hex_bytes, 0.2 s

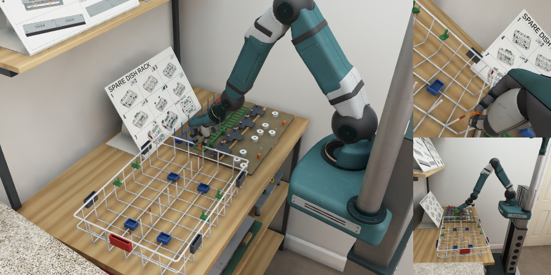R -21 870 1169, 1 100 0, -84 1 55, 0, tips 15 36 124, 16 57 126, 7 45 63. Base. Camera 998, 0 58 81, 100 0 0

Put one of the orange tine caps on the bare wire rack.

82B7FC8417EA7F77EEFE6800800800800800800800800800800800800
